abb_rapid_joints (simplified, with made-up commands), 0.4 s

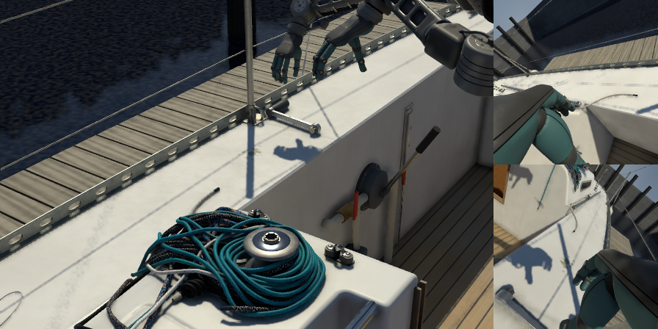R joints 47 80 -66 51 137 -64 -88, 453 -681 176, 1 1 -100, 76 65 2, 56, tips 15 12 124, 21 82 125, 4 82 125, -12 83 122. L joints 92 12 -78 97 56 -97 80, 521 -72 424, 0 0 -100, -100 0 0, 96, tips 15 12 123, 21 -106 124, 4 -106 125, -13 -107 122. Torso joints 354. Base. Camera 1145 1488 1056, -21 -86 -47, -97 25 -2
T_ROB_R: MoveAbsJ [47.0,79.7,-66.1,51.1,136.8,-63.8,-87.6], v10, fine, tool0;
T_ROB_R: g_MoveTo 55.7;
T_ROB_R: Set_thumb [14.9,11.5,124.1];
T_ROB_R: Set_index [21.0,82.3,125.1];
T_ROB_R: Set_middle [4.1,82.3,125.2];
T_ROB_R: Set_ring [-12.4,83.0,121.8];
T_ROB_L: MoveAbsJ [91.7,11.5,-78.1,97.3,56.0,-97.3,79.9], v10, fine, tool0;
T_ROB_L: g_MoveTo 96.0;
T_ROB_L: Set_thumb [15.1,12.0,123.1];
T_ROB_L: Set_index [21.1,-105.7,124.2];
T_ROB_L: Set_middle [4.0,-106.2,125.3];
T_ROB_L: Set_ring [-12.5,-106.9,121.6];
Set_torso [353.7];
Set_base [0.0,0.0,0.0];

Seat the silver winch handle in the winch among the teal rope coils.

T_ROB_R: MoveAbsJ [45.2,79.8,-63.8,51.5,136.2,-63.9,-87.3], v100, fine, tool0;
T_ROB_R: g_MoveTo 55.9;
T_ROB_R: Set_thumb [15.0,11.3,124.1];
T_ROB_R: Set_index [21.0,82.4,125.1];
T_ROB_R: Set_middle [4.0,81.8,125.1];
T_ROB_R: Set_ring [-12.5,82.8,121.7];
T_ROB_L: MoveAbsJ [91.5,11.5,-77.8,97.4,55.9,-97.6,79.7], v100, fine, tool0;
Set_torso [318.6];
Set_base [0.1,0.1,0.0];
